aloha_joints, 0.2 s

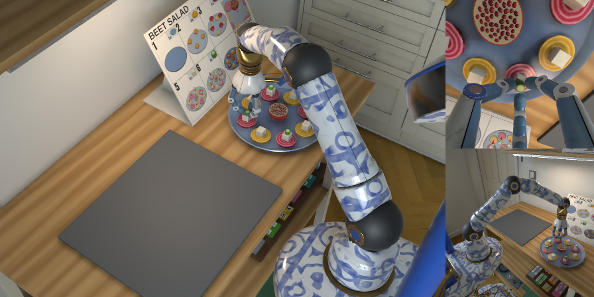R joints 21 43 -15 79 12 59 -128, 532 -275 55, -1 0 -100, 0 100 0, 18, tips 0 -16 146, 15 8 146, -15 9 146. Torso joints 520. Base. Camera -30 672 1127, 38 -55 -75, -82 -57 0
[0.358, 0.752, -0.268, 1.386, 0.210, 1.038, -2.233, 0.13, 0.000, -0.016, 0.146, 0.015, 0.008, 0.146, -0.015, 0.009, 0.146, 0.520, 0.000, 0.000, 0.000]

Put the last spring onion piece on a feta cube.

[0.359, 0.720, -0.271, 1.359, 0.198, 1.095, -2.226, 0.32, 0.000, -0.032, 0.146, 0.029, 0.016, 0.146, -0.029, 0.017, 0.146, 0.520, 0.000, 0.000, -0.001]
